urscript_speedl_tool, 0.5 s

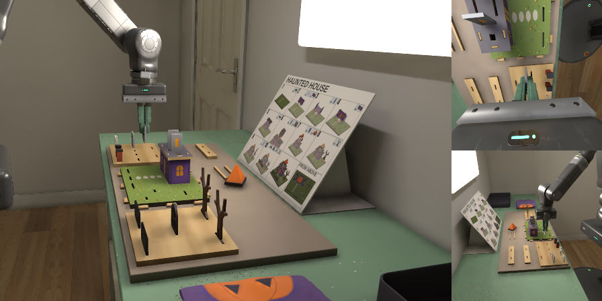R -210 246 1108, 0 100 0, -95 0 -31, 3. Base. Camera 366, 1 26 97, 100 -4 0

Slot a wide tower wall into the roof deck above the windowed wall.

speedl(in_tool([0.159, -0.095, -0.127, 0.00, 0.00, 0.00]), a=5)
rq_move(255)
set_base([0.000, 0.000, 0.000])
